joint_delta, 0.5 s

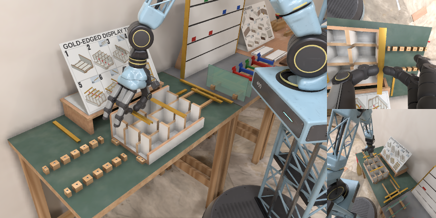R joints 30 32 23 121 -12 24 -38, 632 -83 182, 13 9 -99, 78 61 16, 8, tips 0 -18 158, 30 95 176, 0 13 160, -30 95 176. Torso joints 586. Base. Camera 674 797 768, -15 -82 -55, -99 16 3

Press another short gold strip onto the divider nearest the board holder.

R469554463505478441517492t500507496i500501500m500491495r500500500 B500500500
